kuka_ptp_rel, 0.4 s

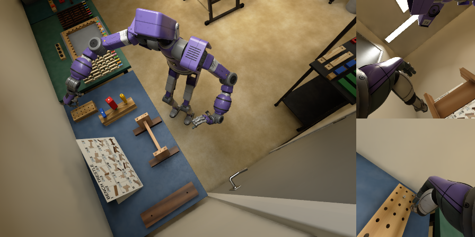R joints 96 58 -88 57 65 -44 41, 610 -518 902, 0 -1 -100, 87 -49 0, 0, tips 15 38 124, 16 56 125, 6 45 65, -10 42 58. L joints -9 37 5 84 10 79 30, 336 323 932, 87 -48 1, 3 4 -100, 87, tips 15 4 124, 21 -98 125, 4 -98 125, -12 -98 122. Torso joints 462. Base. Camera 711 501 2111, -29 -23 -93, -50 87 -6

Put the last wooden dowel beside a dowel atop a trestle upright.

R: PTP_REL {A1 2.03, A2 6.58, A3 2.02, A4 20.48, A5 -1.52, A6 -4.28, A7 -1.93}
L: GRIP(87.4)
